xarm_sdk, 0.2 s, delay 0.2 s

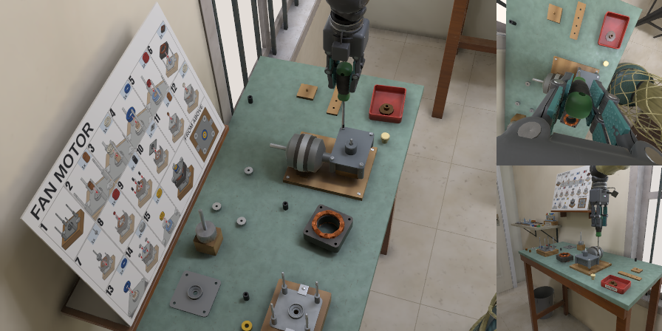R 682 -164 247, 1 -1 -100, -100 -1 -1, 31. Camera 446 786 1278, 27 -53 -80, -93 -34 -9
arm.set_servo_cartesian([682.5, -164.3, 246.6, -179.7, -0.5, -89.5])
arm.set_gripper_position(236)

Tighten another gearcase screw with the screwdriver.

arm.set_servo_cartesian([682.2, -164.0, 244.3, -179.4, -1.0, -136.8])
arm.set_gripper_position(152)
